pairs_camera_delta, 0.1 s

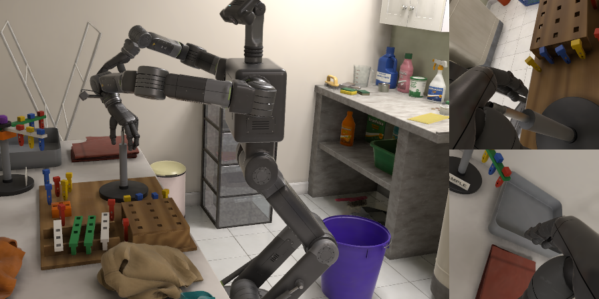R -438 -250 2090, -4 95 30, -99 0 -12, 96, tips 15 -12 123, 21 106 124, 4 106 125, -13 107 122, -28 104 102. L -349 -20 1813, -2 95 31, -80 -20 57, 76, tips 15 -1 124, 23 -92 125, 6 -92 125, -10 -40 66, -21 -39 60. Base. Camera 1542, 4 -95 -30

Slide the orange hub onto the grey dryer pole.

R: position x=+0 y=+0 z=+0 rotation rx=-0.1 ry=+0.0 rz=+0.0 thumb thumb_x=+0 thumb_y=+0 thumb_z=+0 | L: position x=+1 y=-30 z=-10 rotation rx=+0.0 ry=+0.0 rz=+0.1 grip=-1 thumb thumb_x=+0 thumb_y=-1 thumb_z=+0 index index_x=+0 index_y=+0 index_z=+0 middle middle_x=+0 middle_y=+0 middle_z=+0 ring ring_x=+0 ring_y=+0 ring_z=+0 little little_x=+0 little_y=+0 little_z=+0 | base forward=+0 left=+0 turn_left=+0.0
